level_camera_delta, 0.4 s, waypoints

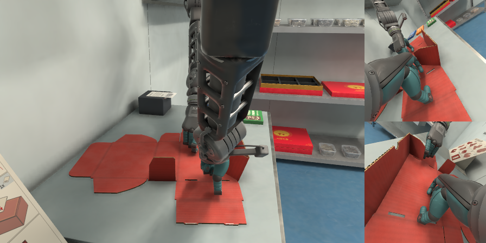R 46 398 800, 0 100 -1, -26 -1 -96, 25, tips 17 19 106, 16 74 107, 6 44 74, -10 40 66. L 81 384 593, -1 99 10, -2 10 -99, 27, tips 16 -18 107, 16 -76 108, 6 -44 75, -10 -40 66. Base. Camera 1254, 0 35 94, 100 0 0

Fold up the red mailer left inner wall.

R501515502502501500507t503499502i498510506m500500500r500500501 L491494423500500499501t500500500i500499500m500500499r500500501
